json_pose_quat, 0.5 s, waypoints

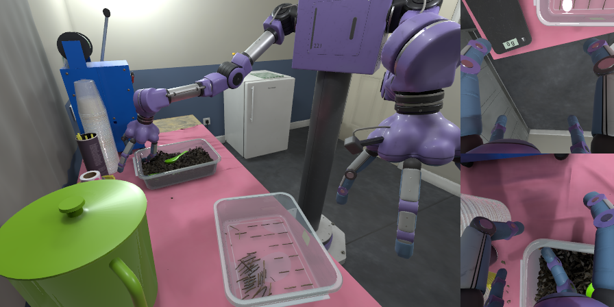R 733 -563 802, 11 -35 -93, -26 89 -37, 50, tips 0 -45 179, 110 0 179, 0 24 179, -110 0 179. L 763 347 984, 5 20 -98, 1 -98 -20, 195, tips 0 110 179, 110 0 179, 0 -110 179, -110 0 179. Camera 1220 286 1276, -71 -53 -46, -59 81 -1
{"right": {"position": [0.733, -0.563, 0.802], "rotation": [0.028, -0.140, 0.972, -0.185], "gripper": 0.050, "thumb": [0.000, -0.045, 0.179], "index": [0.110, 0.000, 0.179], "middle": [0.000, 0.024, 0.179], "ring": [-0.110, 0.000, 0.179]}, "left": {"position": [0.763, 0.347, 0.984], "rotation": [0.101, -0.995, -0.001, -0.023], "gripper": 0.195, "thumb": [0.000, 0.110, 0.179], "index": [0.110, 0.000, 0.179], "middle": [0.000, -0.110, 0.179], "ring": [-0.110, 0.000, 0.179]}}

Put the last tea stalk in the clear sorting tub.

{"right": {"position": [0.732, -0.565, 0.805], "gripper": 0.048, "middle": [0.000, 0.023, 0.178], "ring": [-0.109, 0.000, 0.179]}, "left": {"position": [0.762, 0.347, 0.984]}}
